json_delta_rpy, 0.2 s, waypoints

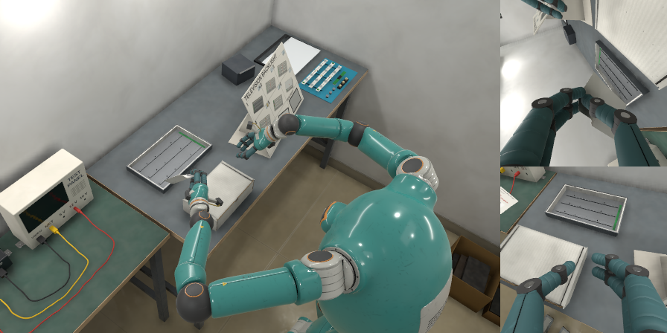R 603 -42 160, 54 35 -77, 54 -84 0, 23, tips 0 -21 145, 12 20 146, -12 20 146. L 601 183 200, 78 -57 -25, 6 46 -88, 0, tips 0 5 144, 12 -5 146, -12 -5 146. Base. Camera -120 807 1386, 40 -51 -76, -71 -70 9

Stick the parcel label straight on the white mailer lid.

{"right": {"position": {"x": 23.1, "y": 13.8, "z": -12.0}, "rotation": {"roll": 0.0, "pitch": 0.0, "yaw": 1.5}, "thumb": {"thumb_x": 0.0, "thumb_y": -0.3, "thumb_z": 0.1}, "index": {"index_x": 0.0, "index_y": 0.3, "index_z": 0.1}, "middle": {"middle_x": 0.0, "middle_y": 0.3, "middle_z": 0.1}}, "left": {"position": {"x": -5.8, "y": -34.3, "z": 1.6}, "rotation": {"roll": 8.3, "pitch": -2.7, "yaw": -5.7}, "thumb": {"thumb_x": 0.0, "thumb_y": -1.0, "thumb_z": -0.3}, "index": {"index_x": 0.0, "index_y": 1.4, "index_z": -0.4}, "middle": {"middle_x": 0.0, "middle_y": 1.0, "middle_z": -0.3}}, "base": {"forward": 0.2, "left": -0.1, "turn_left": 0.0}}
